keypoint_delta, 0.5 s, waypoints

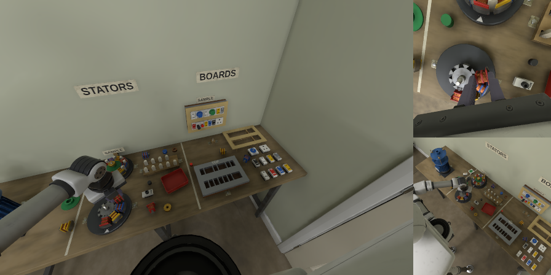R -362 565 264, -13 98 11, 66 0 75, 24. Base. Camera 641, 0 68 73, 100 0 0

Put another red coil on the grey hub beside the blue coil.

R501524500516500518484500482
